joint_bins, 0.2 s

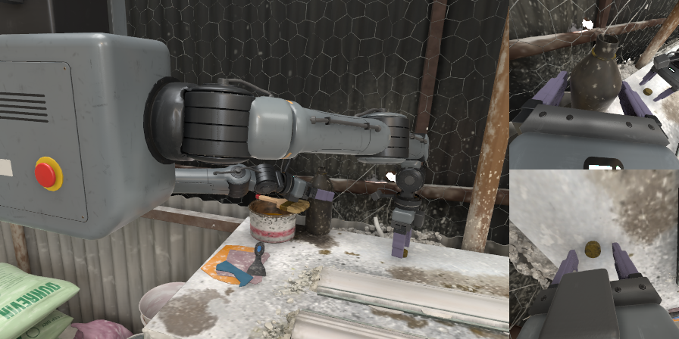R joints 80 46 -97 37 -75 7 -172, 566 -552 25, 2 -1 -100, -97 26 -2, 66. L joints 49 -15 -64 55 1 -25 -140, 637 -301 135, 70 -64 -32, -68 -74 0, 94. Torso joints 358. Base. Camera -427 -467 498, 91 32 -27, 34 -94 2

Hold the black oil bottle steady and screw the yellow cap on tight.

126 118 109 112 138 148 127 160 132 119 127 108 131 140 128 255 133 128 128 128
